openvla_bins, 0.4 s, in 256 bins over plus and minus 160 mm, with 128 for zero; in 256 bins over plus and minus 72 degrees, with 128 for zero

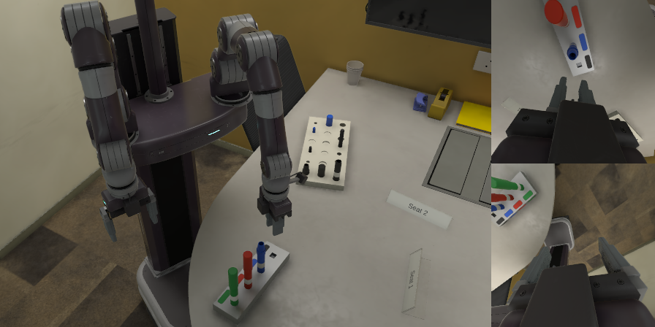R -271 150 1156, 1 75 66, -84 36 -40, 94. L 80 171 1316, 2 75 66, -42 -59 69, 26. Base. Camera 1184, -1 -76 -65

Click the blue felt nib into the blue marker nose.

129 128 128 128 128 128 255 186 98 172 126 100 103 72 128 128 128
